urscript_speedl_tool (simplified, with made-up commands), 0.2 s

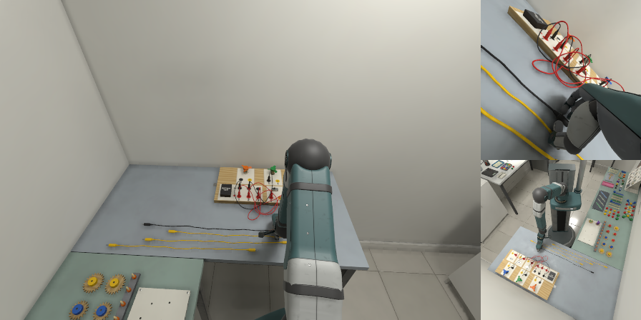R 158 879 565, 4 100 0, 6 0 100, 7, tips 17 30 105, 18 62 106, 6 43 74. Base. Camera 873, 0 63 77, 100 0 0

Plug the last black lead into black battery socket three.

speedl(in_tool([0.000, 0.000, 0.000, 0.00, 0.00, 0.00]), a=5)
rq_move(227)
set_thumb([-0.001, 0.012, -0.001])
set_index([0.003, -0.009, 0.003])
set_middle([0.000, 0.000, 0.000])
set_base([0.000, 0.000, 0.00])
